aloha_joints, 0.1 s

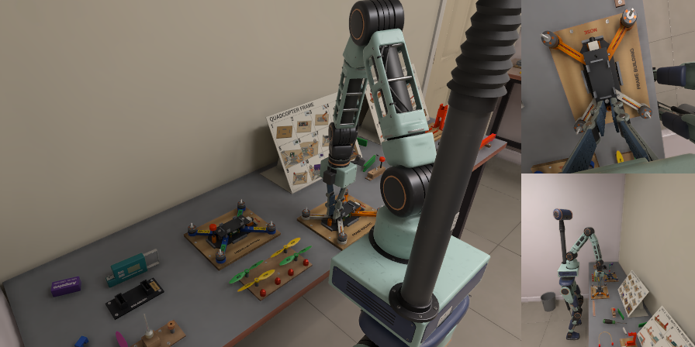R joints 20 32 -6 132 11 17 -127, 346 -150 65, 0 0 -100, -100 -3 0, 13. Torso joints 429. Base. Camera -277 664 833, 66 -54 -53, -64 -77 -1
[0.347, 0.560, -0.106, 2.298, 0.191, 0.297, -2.218, 0.09, 0.429, 0.000, 0.000, 0.000]

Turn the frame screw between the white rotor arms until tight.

[0.400, 0.555, -0.049, 2.304, 0.083, 0.289, -2.363, 0.05, 0.429, 0.000, 0.000, 0.000]
